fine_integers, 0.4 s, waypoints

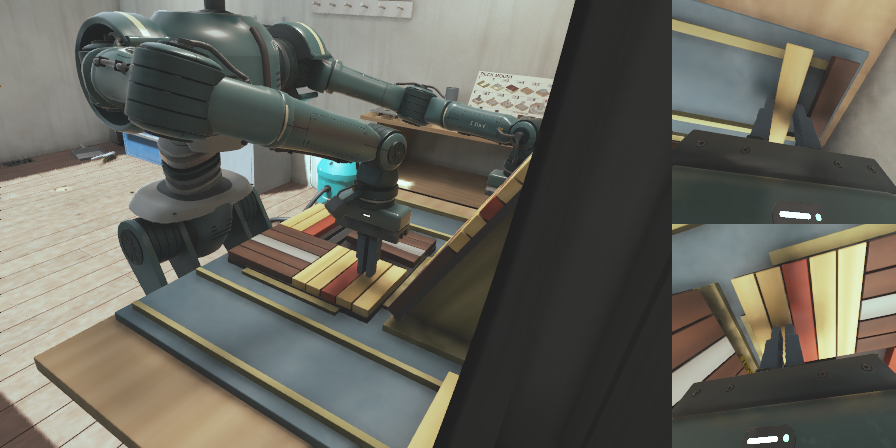R 441 -78 64, 0 0 -100, -100 0 0, 6. L 594 270 50, -1 -1 -100, 100 0 -1, 27. Base. Camera 706 -634 436, -46 77 -43, 84 54 6
44050,-7792,6356,22166,-22242,-87,573,59437,27002,4955,22159,22245,-196,2701,0,0,0

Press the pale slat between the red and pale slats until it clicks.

44077,-7824,4129,22156,-22255,-101,786,59435,26993,6355,22158,22242,-190,1902,14,-7,-2
